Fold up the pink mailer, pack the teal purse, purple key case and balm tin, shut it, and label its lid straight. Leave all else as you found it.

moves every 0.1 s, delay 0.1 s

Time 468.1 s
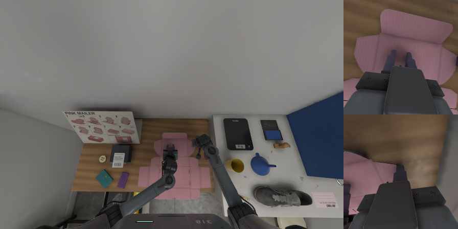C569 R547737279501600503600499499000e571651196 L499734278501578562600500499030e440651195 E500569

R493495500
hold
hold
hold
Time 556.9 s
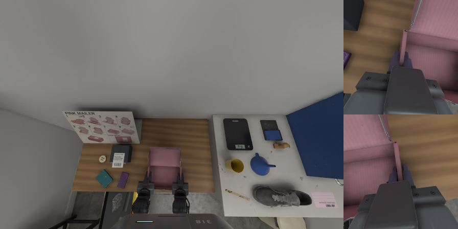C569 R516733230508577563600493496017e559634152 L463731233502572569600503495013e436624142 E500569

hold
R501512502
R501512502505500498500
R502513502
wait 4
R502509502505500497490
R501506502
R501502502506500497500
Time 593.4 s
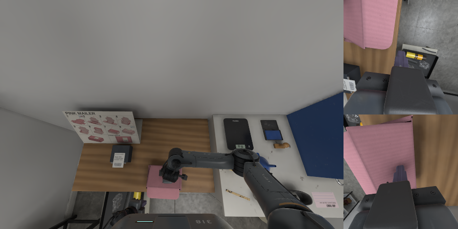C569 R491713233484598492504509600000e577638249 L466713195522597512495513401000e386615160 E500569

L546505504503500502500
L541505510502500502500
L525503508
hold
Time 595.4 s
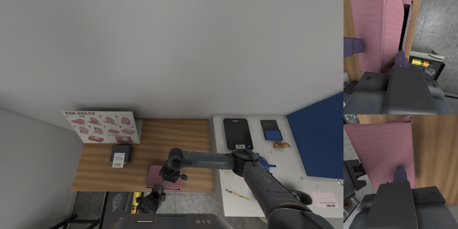C569 R491714233484599493506508599000e577639248 L486720211518597514493516401000e406632162 E500569

R501512494
R501512495 L500498496
R501513495 L499497485
R501514495 L499494477
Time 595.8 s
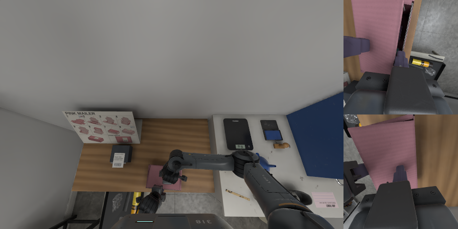C569 R491716232484598492506509599000e577639247 L486720210518597515493516402000e406631161 E500569

R501511496 L499491473500500500540
R500508498 L485489480504499500540
R500508498500500500500 L464487493512498501540
R500507499 L449486500517498502540
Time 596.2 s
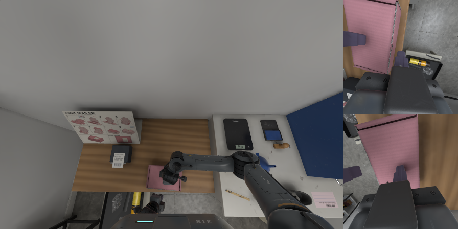C569 R492720231484598492506509599000e577640246 L481716201518596520494522403000e398624157 E500569

R500508499 L446486502518498503540
R500509499 L447487506518497503536
L450489511518497502500
R500505499500500501500 L451493517517497502500
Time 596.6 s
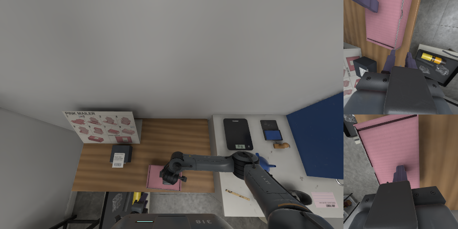C569 R492721231485599493506508599000e577640246 L458710203514588546497547412044e383611159 E500569

R500498499499500502500 L454497524517497503500
R503487500499500504500 L456500530518497503500
R508473502499501506500e523491505 L458502532518497502500
R518470507498501507500 L458503534518497502500
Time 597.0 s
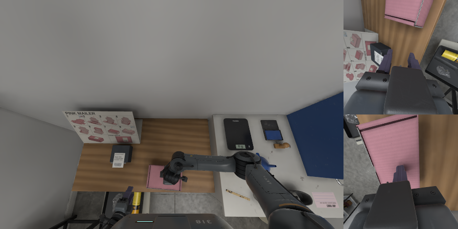C569 R493716230481598492505509599000e583638247 L438709215509572568498569427045e378608164 E500569

R531475513498501508500 L458503535517497502500
R540479516498501508500 L458502534517497503500
R543480516498501508500 L458502533518497503500
R530485511499500506500 L469502525513498502500
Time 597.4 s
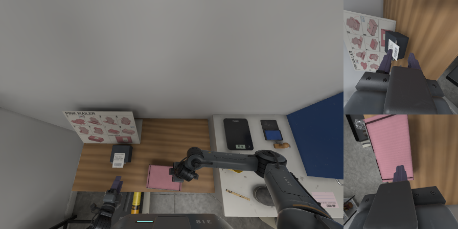C569 R507705236469595489506513599000e607628245 L419710230504552586498586448045e378611166 E500569

R513494505500500503500 L487501510
L496500501
L500500499500500500500
L501501500
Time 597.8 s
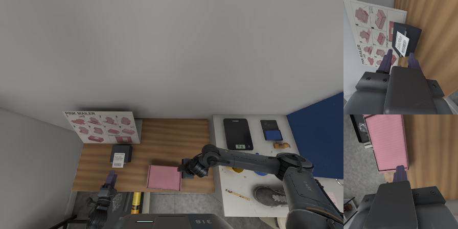C569 R512703238465593489506514599000e611625243 L413710235502545590498590455045e379613166 E500569

hold
hold
hold
L501504507
L501507514
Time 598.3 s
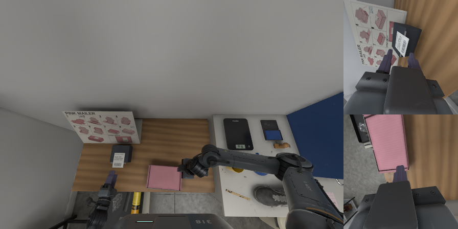C569 R512703238465593489506514599000e611625243 L413710235502544590498590456045e379613167 E500569

L500508518
L500508517
L500509517
L500508516500501500500
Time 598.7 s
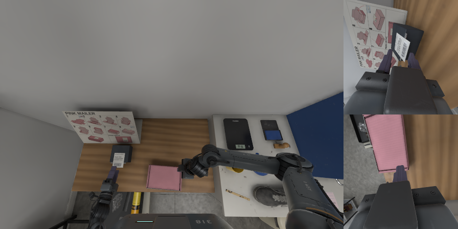C569 R512703238465593489506514599000e611625243 L413714242502544590498590456045e381617169 E500569

L500505510
hold
hold
L500500499500500500460
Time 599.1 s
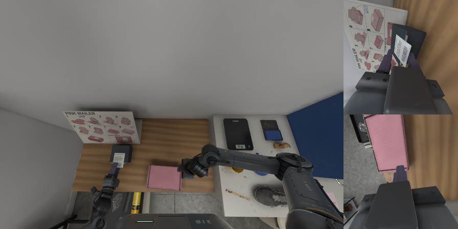C569 R512703238465593489506514599000e611625243 L413716246503544590497590456045e381618171 E500569

L500500500500500500460
L500500500500500500460
hold
hold
L500500500500500500469
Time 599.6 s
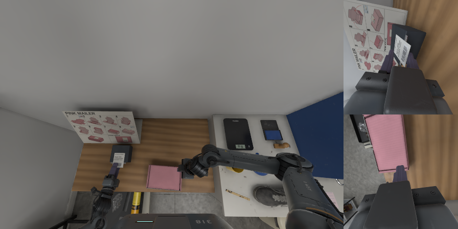C569 R512703238465593489506514599000e611625243 L413716246503544590497590456024e381618170 E500569

hold
hold
hold
hold
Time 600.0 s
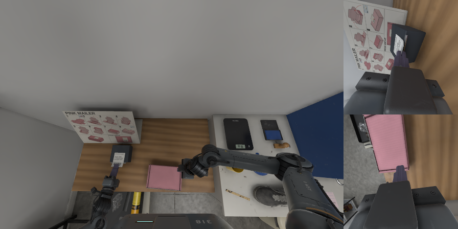C569 R512703238465593489506514599000e611625243 L413716246503544590497590456000e381618170 E500569

L500498501
L500492502498500500500
L500485504497500500500
L500480506497500500500
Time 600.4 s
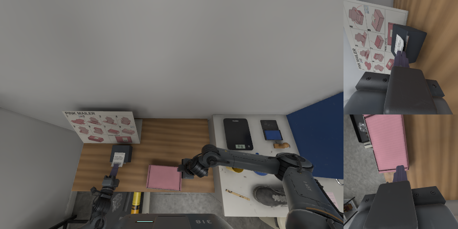C569 R513703238465593489506514599000e611625243 L413713247503546589497589454000e378615171 E500569

L501479507496500500500
L501476509495500500500
L502473510494500501500
L507473505494500501500
